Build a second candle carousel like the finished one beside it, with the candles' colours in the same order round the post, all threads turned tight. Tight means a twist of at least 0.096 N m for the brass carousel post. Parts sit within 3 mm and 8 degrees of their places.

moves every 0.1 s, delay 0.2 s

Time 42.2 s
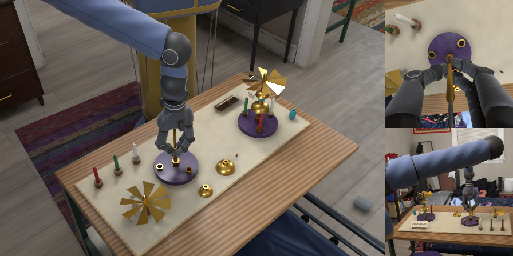C544 R488724456500600500592500539000t500488675i515514678m485499673e394603494

R500502498500496500500e499494501
R500502499
hold
Rt500520490i500476489
hold
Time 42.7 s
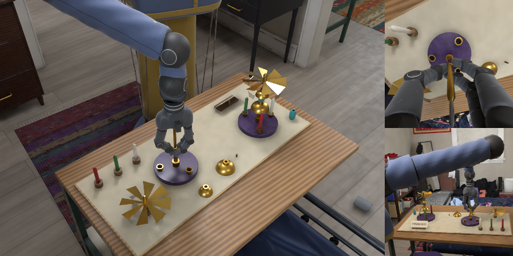C544 R487724456500600501595500530000t500488676i515514678m485499673e394603494

R500503499500500500500
R499504499500505500500
R499504499500510500500
R499505499500512500500
R499505499500513500500
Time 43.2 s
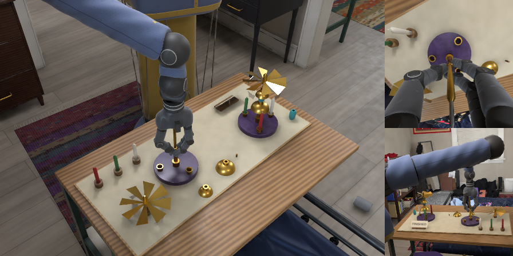C544 R487724456500600501597500525000t500488676i515514678m485499673e393603494

R499505499500513500500
R500502499500499500500
R500502499500494500500
hold
hold
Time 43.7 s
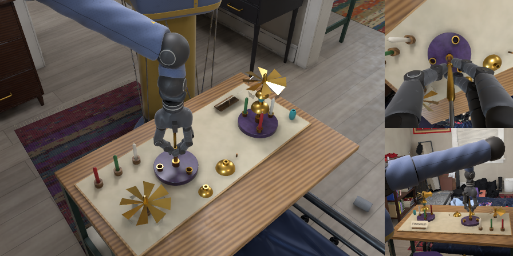C544 R487724456500600501599499514000t500488676i515514678m485499673e392605495

hold
Rt500518491i500478491m500493497
R500501499t500508496i500490496m500497498
Rt500499500i500501500m500501500
Rt500498500i500502500m500502500
R499501499t500498500i500503500m500503500
Rt500497500i500503500m500504500
Rt500490500i500509499m500516502
Rt500489500i500507499m500519503
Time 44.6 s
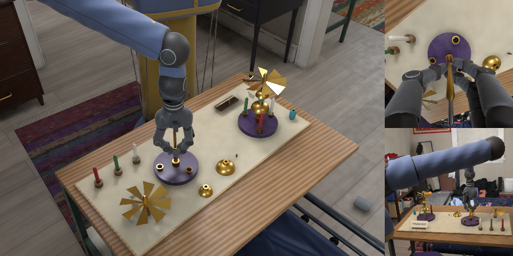C544 R487723456500600501599500514002t500485676i515517679m485501674e392605495

Rt500493501i500504500m500517504
Rt500498500
R500496498m500505501e503487501
R500485498m500503501e504473503
R499471499e502466505
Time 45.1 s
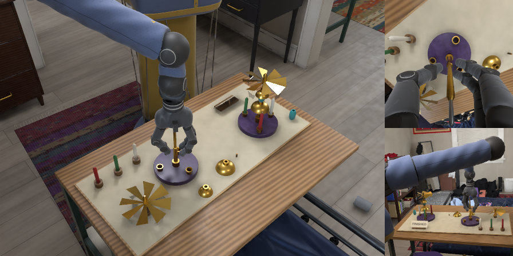C544 R487723456500600501599500514025t500475676i515524678m485521678e392605495

R499460499e499468506
R499454498e498470507
R499453498e499471507
R499458498e502465509
R498465498501501500500e504462510
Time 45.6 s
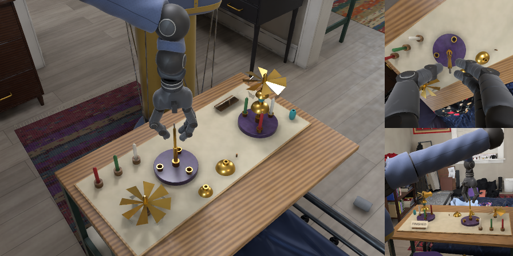C544 R487703456501600500599499514026t500475676i515524678m485523678e392590497

R491476498501502500500e496473510
R480487496501503499500e483491508
R466499494502505499500e469507507
R456510493502507498500e461513509
R453518493502508497500e459513512
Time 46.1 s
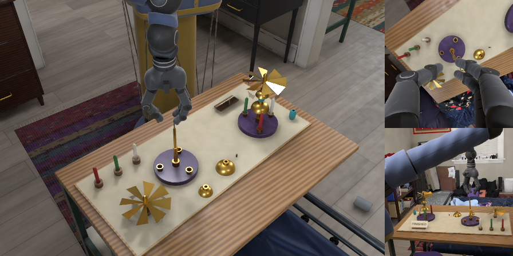C544 R479688455502600502600498509026t500475676i515524678m485523678e383580503

R453522494501509497500
R456524495501510498500
R457527494502511497500
R459531493502510497500e466517514
R459533493501509497500e467517515
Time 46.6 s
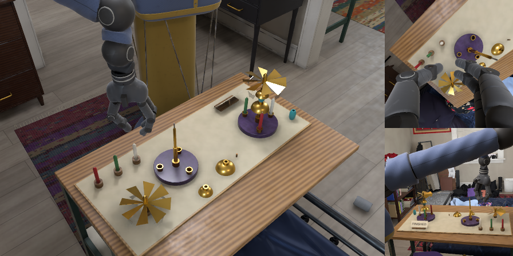C544 R457697453507600503600493494026t500475676i515524678m485523678e366588508

R464533495500508498500e471516514
R471533496500506498500e478515511
R483528496500503499500
R492523498500502500500
R498515498
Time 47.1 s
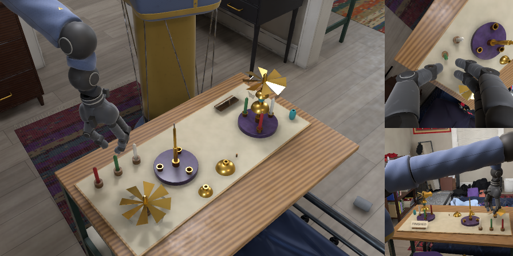C544 R438714450512599504597489479026t500475676i515523678m485523678e350598514

hold
hold
R499504499
R500511500
R502519500t500503501i500496500m500496500
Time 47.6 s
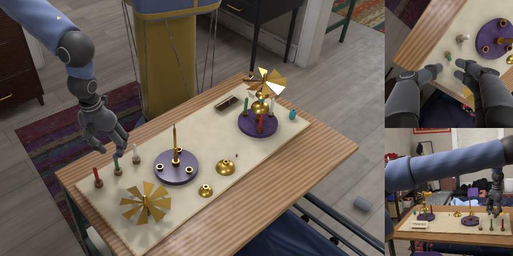C544 R437718450512599503597489478026t500475676i515523678m485523678e349601514

R502526499t500504501
R500528498t500501500i500498500m500498500
R499524499t500507497i500493498m500493498e500506499
R499516499t500501500i500499500m500499500e498500501
R499509500
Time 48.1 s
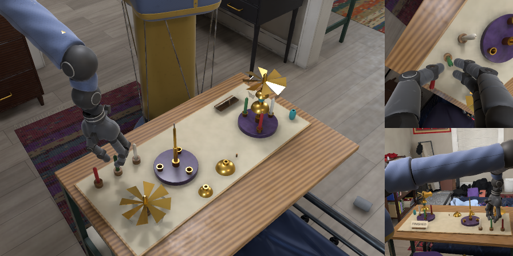C544 R437729450512599504597489478020t500478677i515520678m485520678e351606513

hold
hold
R500502498t500505500i500496500m500496500
Ri500495500m500495500
Rt500506500i500495500m500495500
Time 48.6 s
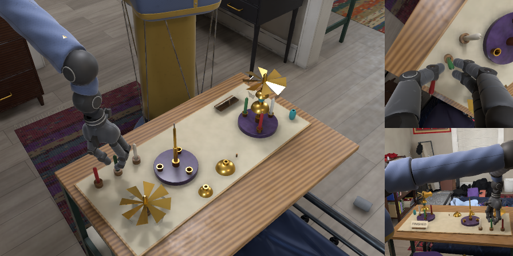C544 R437732450512599503597489478017t500479677i515519678m485519678e351607512

Rt500506500i500495500m500495500
Rt500505500i500495500m500495500
Rt500501500i500499500m500494500
Rt500502499i500498499m500498500
Rt500509496i500493497m500496498
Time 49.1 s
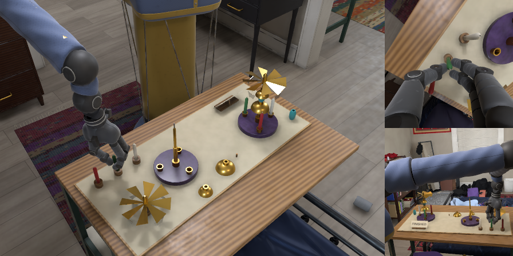C544 R438731450512599503597489478004t500487677i515514679m485511678e351607512

Rt500516493i500487495m500491495
Rt500520491i500483493m500488494
Rt500517491i500482492
Rt500516492i500481492
hold
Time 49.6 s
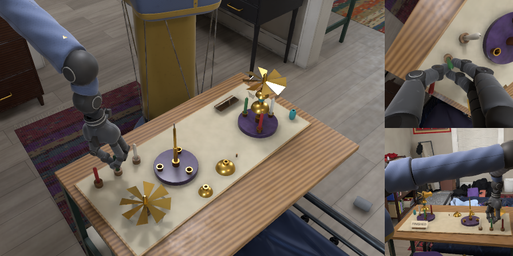C544 R438732450512599503597489478000t500491676i515514679m485503675e351607512

hold
R499492499
R500482499
R506473499500503500500
R513468498500506499500
R524470498500509499500e507484498
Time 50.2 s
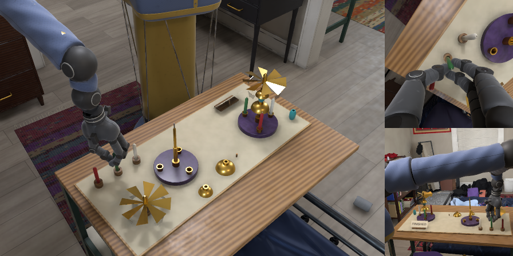C544 R438726450512599503597489478000t500491676i515514679m485503675e350604513

R534476499501512499500e515485493
R541484499501514499500e519490490
R544492500501515499500e522495488
R543501501500514498500e524500487
R540509501500511498500e522503488
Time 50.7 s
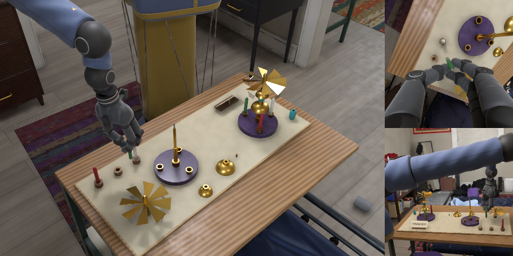C544 R453712450514599501591487460000t500491676i515514679m485503675e356599510

R530516500500508498500
R518521500500506499500t500515493i500480491
R507521499
R501518499
R500511499
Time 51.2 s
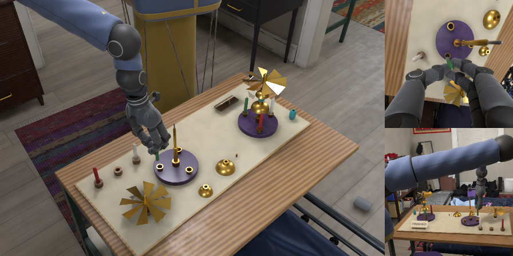C544 R471716451516599498581486443000t500491676i515514679m485503675e367603504

hold
hold
hold
hold
R499504499
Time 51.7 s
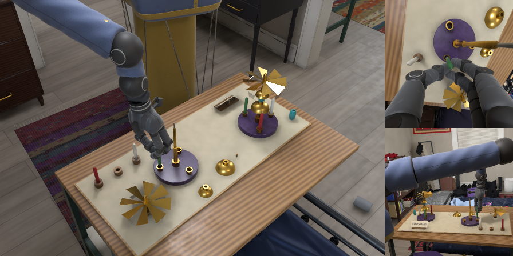C544 R472721451516599498581485443000t500491676i515514679m485502675e368605503

R499506499500500501500
R499508499
R500508499
R500508499
R500507499
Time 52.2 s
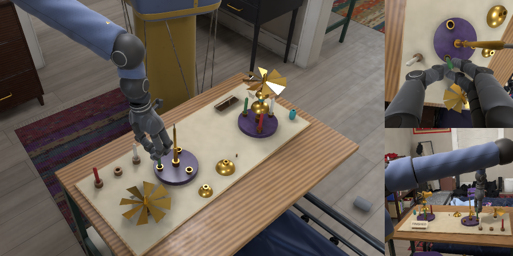C544 R472723451515599498581486443000t500491676i515514679m485502675e369606503

R499507499
R499507499
R500508499e503497499
R500509498
R500509498
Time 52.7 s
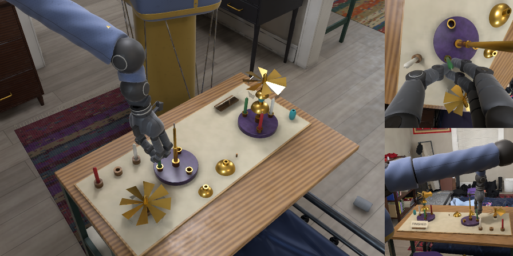C544 R472725451515599498581486443000t500491676i515514678m485502675e369608503

R499509499
hold
hold
hold
R499505499t500510496i500485494m500496498
Rt500503499i500495499m500499500
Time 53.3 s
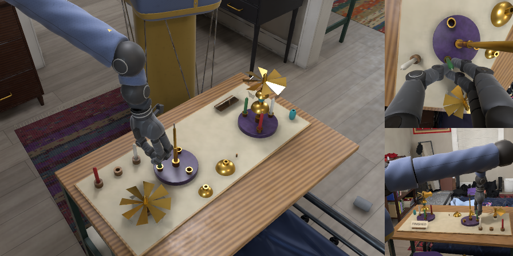C544 R472727451516599498581486443000t500491676i515514678m485502675e370608502

Rt500499500i500501500m500501500
Rt500498500i500502500m500502500
R499505499501500501500t500497500i500503500m500504500
R499505499t500494500i500504499m500506500
R499504499t500487500i500509499m500513502
Ri500507499m500513502
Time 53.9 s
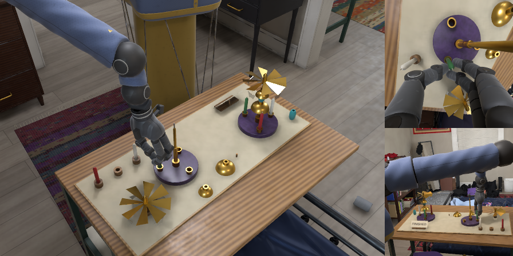C544 R472728451515599498581487443001t500488676i515517679m485505675e370608502

Rt500493501i500502500m500511502
hold
R499497499t500498500i500499500m500505501
R499487499t500499500i500501500
R499476498t500499500i500501500
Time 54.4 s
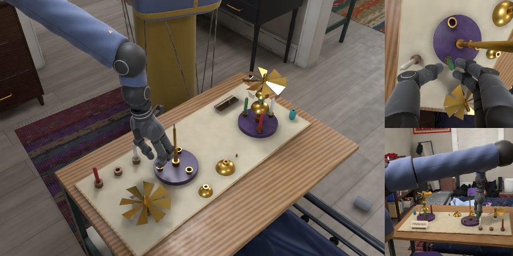C544 R472728451515599498581487443023t500476677i515523678m485520677e370608502

R499468498500498500500e495479505
R493468497500495500500m500501500e495476506
R483473494500490500500
R471480491501485500500
R462488489501481501500
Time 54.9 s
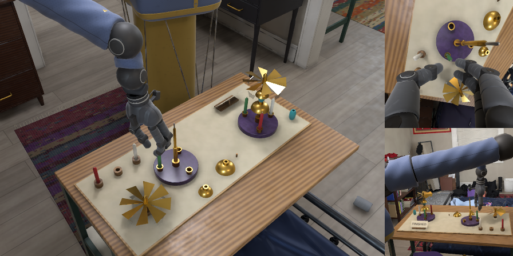C544 R470713451515599498584486448026t500475677i515523678m485523678e368601504

R460495487500478501500
R459499486500476501500e488489509
R460502487500476501500e490489508
R460504487500476501500e491491507
R460508487500477501500e492494506
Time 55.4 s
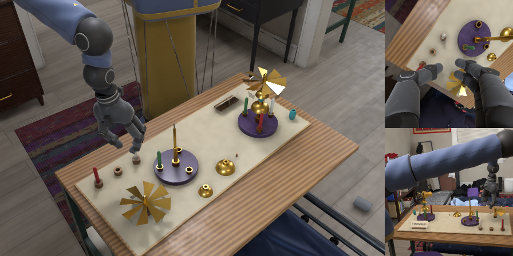C544 R449707445514599504598487484026t500475677i515523678m485523678e359596509

R460511485500478501500e493497505
R464515486500480501500e496498503
R470520488500484501500e497500502
R479521492499490501500
R490520496499495501500
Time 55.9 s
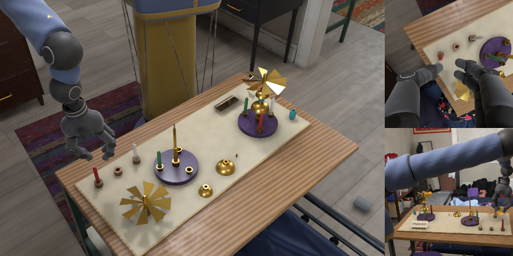C544 R428712439510599509596488525026t500475677i515523678m485523678e356595512

R497514498
R500507498
R500503498500500500500
hold
hold
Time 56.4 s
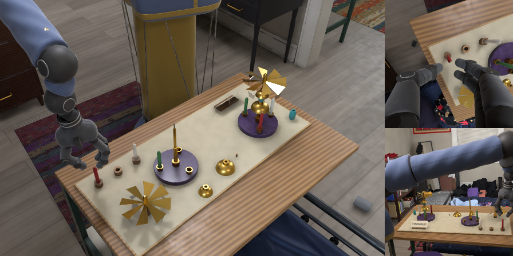C544 R424718437509599508594489531026t500475677i515523678m485523678e356597511

hold
hold
R499503499
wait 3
R502511498
R503520498t500504500i500496500m500496500
R502527499t500503499i500498499m500498499
R500528499t500509497i500493498m500494498
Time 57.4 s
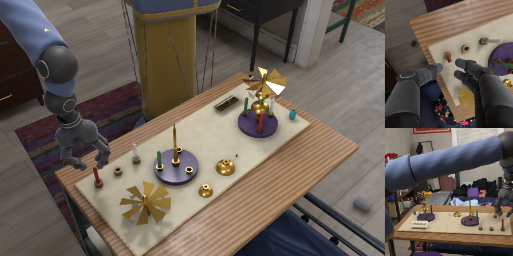C544 R425720437509599508594489531026t500475677i515523678m485523678e356598511

R499524499t500502500i500499500m500499500e496514500
R499516499t500507498i500494499m500495499e495513501
R499510499t500498501i500501501m500500501e495507502
Rt500503499i500497499m500498499
Rt500496502i500502501m500502501
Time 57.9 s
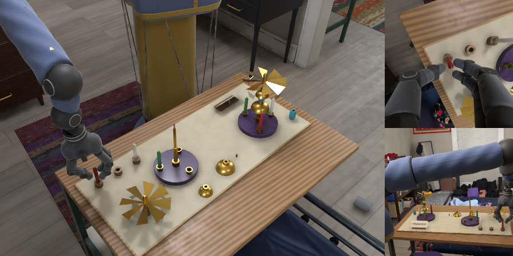C544 R425731437509599509594489531015t500482675i515518677m485519677e357606509

Rt500501502i500498501m500498501
Rt500502501i500497501
Rt500504500i500496500m500496500
Rt500505500i500495500m500495500
Rt500505500i500495500
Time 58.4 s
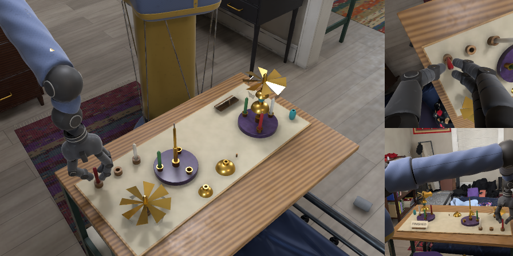C544 R425732437509599508594489531012t500483677i515516678m485517678e357607509

Rt500499500i500499500m500496500
Rt500499500i500501500m500495500
hold
Rm500496500
Rt500508497i500493497m500496498
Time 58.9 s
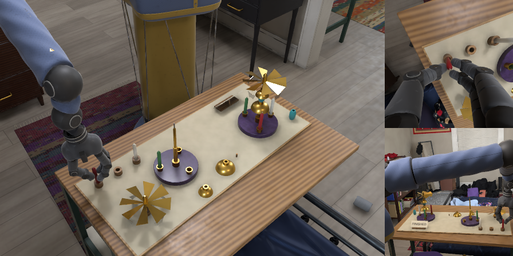C544 R425732437509599508594489531005t500485677i515514679m485511678e357607509

Rt500515494i500487495m500492496
Rt500516492i500485494m500491495
Rt500514493i500485494
Rt500513494i500484494m500494498
Ri500483494m500495498
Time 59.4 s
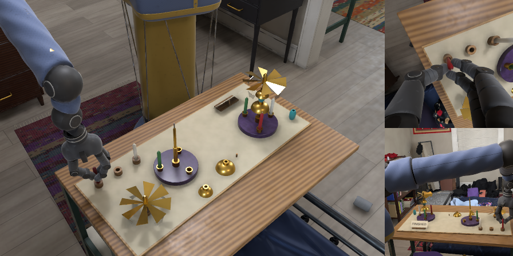C544 R425732437509599508594489531000t500490675i515514678m485503675e357607509

Rt500513494
Rt500514493i500483493m500495497
R499500499t500515493i500482493m500494497
R499491499
R501481498500499500500
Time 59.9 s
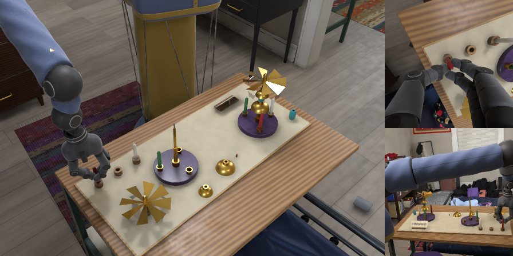C544 R425732437509599509594489531000t500490675i515513678m485502674e357607509

R508473497500497500500
R517470496501495500500
R529471493501491500500e523477491
R539477492501487500500
R545483492501484500500
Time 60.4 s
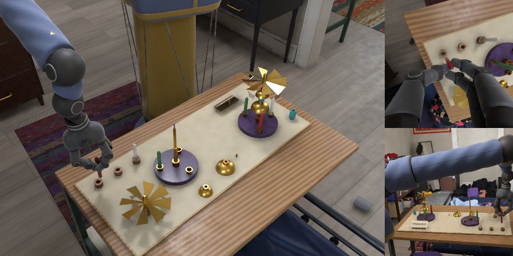C544 R431718436509599509592488537000t500490675i515513679m485501674e358602509

R545488493501483500500
R546490494501482500500
R546492496501481500500e545485487
R547495498501480500500i500481492m500494497e546484489
R547496500501479499500
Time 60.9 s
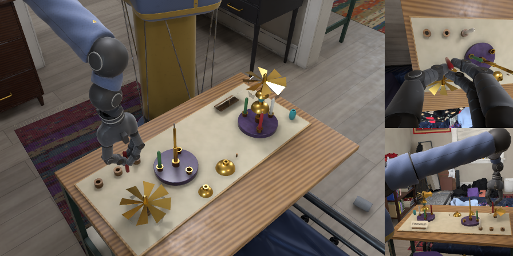C544 R456709433505599513576488564000t500490675i515513679m485501674e379594500

R547498501501479499500
R546501504501480500500
R546504508500481500500
R546506512500482500500e540492497
R541511518501483500500e535495498
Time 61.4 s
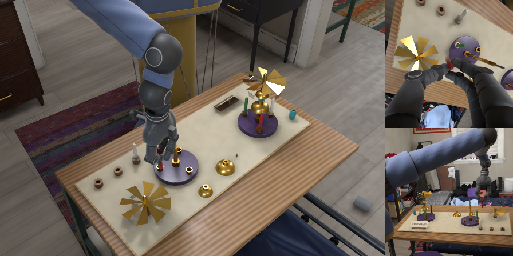C544 R481707435500599515546486587000t500490675i515513678m485501674e405590495

R535516524501485499500e526499498
R523523523501488499500
R510527518500492499500
R502525510500496500500
R500519502
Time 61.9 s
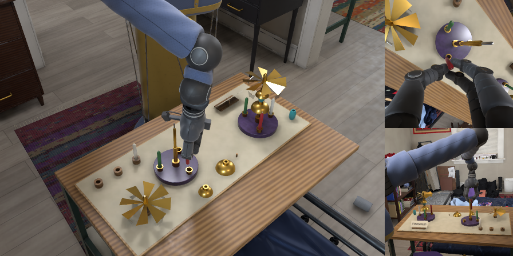C544 R500716447495599515519486597000t500490675i515513678m485501674e421591493

R500512499
hold
hold
hold
hold
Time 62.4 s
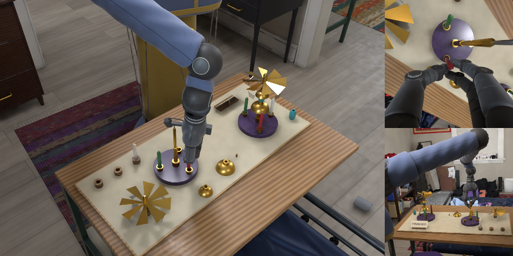C544 R500721448495599515518486597000t500490675i515513678m485501674e422594492

hold
R500504499501500499500t500514494i500480491
R501506499502500499500
R500507499502500499500
R500507498502500499500
R500507498
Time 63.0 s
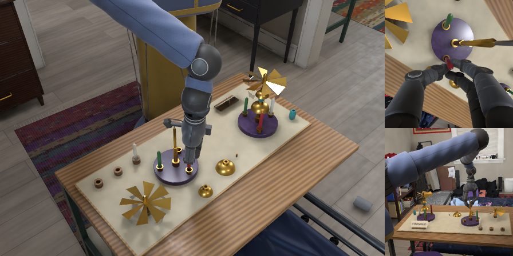C544 R500721448496599516518485597000t500490676i515513678m485501674e422595492

R500508499
R500508499
R499508499
R499508499
R500508499
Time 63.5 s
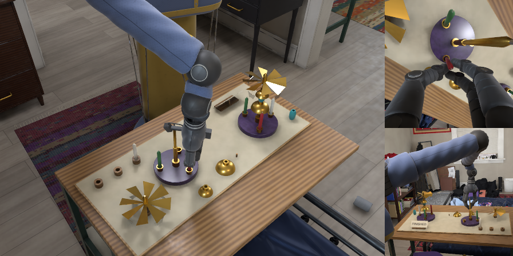C544 R501724448497598518518483597000t500490676i515513678m485501674e422597491

R500508499
R500509499
R499509499
hold
R499502499
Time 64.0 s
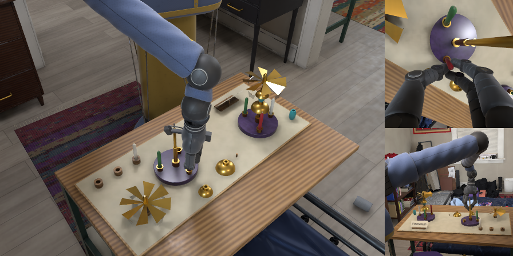C544 R501727448497598518518483597000t500490676i515513678m485501674e423599491

hold
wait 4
R500503499t500512495i500482492m500495498
R500504499t500505498i500492497m500498499
Rt500499500i500501500m500501500
Rt500498500i500502500m500502500
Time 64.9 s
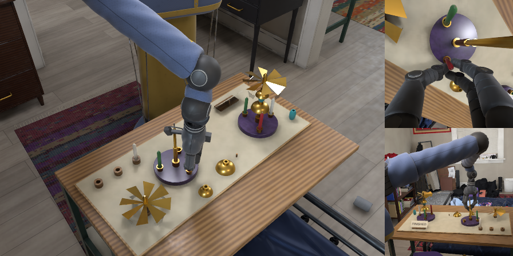C544 R501728448497598518518483597000t500490676i515513678m485501674e422599491

Rt500497500i500503500m500503500
Rt500496500i500503500m500504500
Rt500489501i500508500m500514502
Rt500493501i500503500m500511503
R499495498t500491500i500506499m500514502
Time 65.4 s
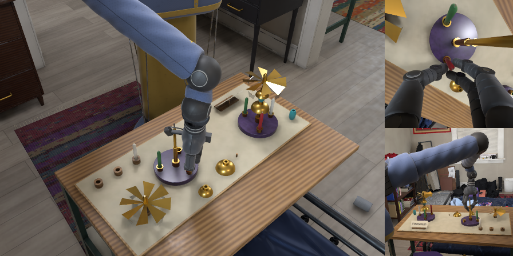C544 R501728448497598518518483597002t500486676i515517679m485505675e423600491

R499485498t500495500i500503499m500510501
R500472498m500507501
R499462499i500501500m500504501
R497456496500499500500
R496453491500498500500e501466508
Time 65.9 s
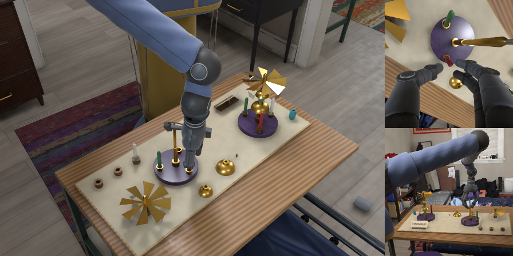C544 R501721448497598518518483597025t500475676i515523678m485522677e421596492

R492456488501493500500e505465509
R486460487500485500500
R477470489500479500500
R470481494500476500500
R465494501499475501500
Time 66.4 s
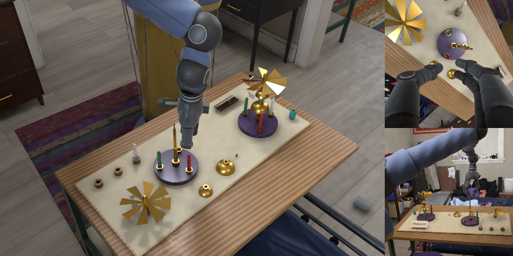C544 R497696444496599517506484598026t500475676i515524678m485523678e420580496

R464502507499473500500
R466509513500472500500e476482510
R468514515500471500500e476484510
R471517517500471500500e475488509
R473519518500472499500e472494508
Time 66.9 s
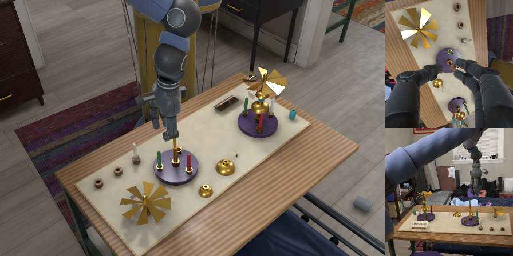C544 R479692447489599511459485590026t500475676i515524678m485523678e409569500

R473520519500472499500e464505506
R474522520500473499500e464510505
R474525521500474499500e464513505
R475526521500475499500e464517505
R479528520500479499500
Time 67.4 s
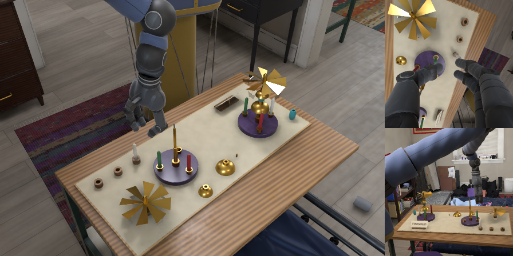C544 R464702457486599503418487556026t500475676i515524678m485523678e391571504

R483529516501484499500e477515503
R489526510501490499500e482521500
R495521504500496500500e489520498
R498515500
hold
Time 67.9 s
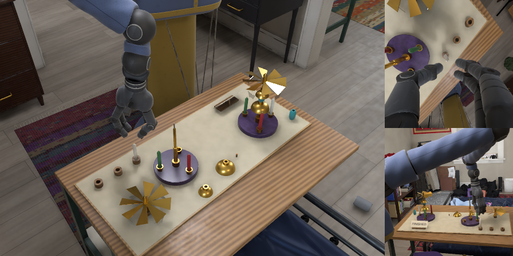C544 R454715467488599498404489524026t500475676i515524678m485523678e376582505

hold
hold
R499502499
hold
R500504498
